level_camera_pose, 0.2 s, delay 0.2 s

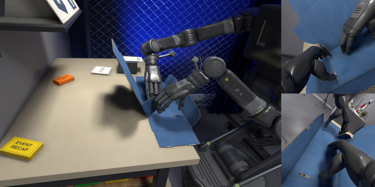R 104 418 715, 8 100 -4, 10 -4 -99, 96, tips 14 -13 122, 21 106 124, 4 106 125, -13 107 122, -28 105 102. L 143 389 577, -6 99 8, 99 5 13, 74, tips 15 -2 125, 21 -90 126, 4 -92 125, -13 -92 122, -28 -93 108. Base. Camera 1234, 4 50 86, 100 -8 0
R526605429508600496510496401096t500500500i500500500m500500500r500500500l500500500 L536597394494599508599505513074t500500500i500500500m500500500r500500500l500500500 B500500500

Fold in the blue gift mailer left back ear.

R526609429509600497509496400089t498506501m497498502 L531597383493596527599504514050t500486500i500510500m500512500r500512500l500511502
